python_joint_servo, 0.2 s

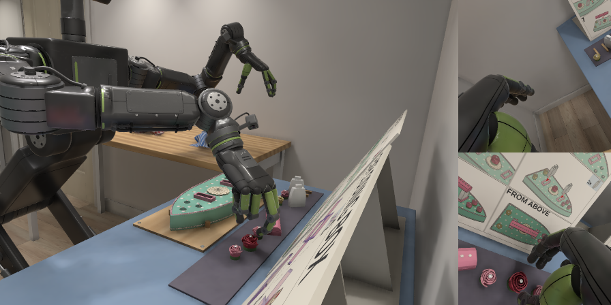R joints 80 29 -84 75 -133 75 -110, 648 -185 839, 0 0 -100, 94 -35 0, 40, tips 15 20 124, 23 74 125, 6 75 125, -10 40 66, -22 39 60. L joints 63 66 -23 111 72 -102 29, 450 369 1045, 0 0 -100, -100 0 0, 96, tips 15 12 123, 21 -106 124, 4 -106 125, -13 -107 122, -28 -104 102. Torso joints 329. Base. Camera 809 -707 1104, -37 90 -24, 92 39 6
right.servo_j([1.404, 0.513, -1.459, 1.308, -2.321, 1.311, -1.913])
right.gripper.move(0.040)
right.move_thumb(0.015, 0.020, 0.124)
right.move_index(0.023, 0.074, 0.125)
right.move_middle(0.006, 0.075, 0.125)
right.move_ring(-0.010, 0.040, 0.066)
right.move_little(-0.022, 0.039, 0.060)
left.servo_j([1.095, 1.155, -0.396, 1.940, 1.250, -1.781, 0.509])
left.gripper.move(0.096)
left.move_thumb(0.015, 0.012, 0.123)
left.move_index(0.021, -0.106, 0.124)
left.move_middle(0.004, -0.106, 0.125)
left.move_ring(-0.013, -0.107, 0.122)
left.move_little(-0.028, -0.104, 0.102)
torso.move(0.329)
base.move(0.000, 0.000, 0.000)

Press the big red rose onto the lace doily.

right.servo_j([1.404, 0.514, -1.459, 1.309, -2.320, 1.311, -1.913])
right.move_index(0.023, 0.075, 0.125)
right.move_little(-0.021, 0.039, 0.059)
